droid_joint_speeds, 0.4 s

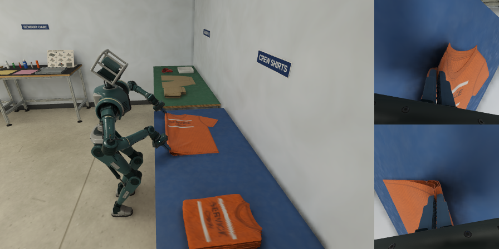R joints 15 73 -32 128 -143 62 -37, 444 -319 853, 62 0 -78, -78 -1 -62, 3. L joints 42 76 -62 129 -145 61 -27, 445 304 854, 62 1 -78, 78 -1 62, 4. Torso joints 355. Base. Camera 397 -1622 1756, 12 87 -47, 99 -13 1

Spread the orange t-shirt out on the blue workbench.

[-0.38, 0.16, 0.01, 0.13, -0.45, -0.27, 0.37, 0.99, -0.26, 0.11, -0.09, 0.14, -0.54, -0.17, 0.36, 0.99, 0.003, 0.000, 0.000, 0.000]
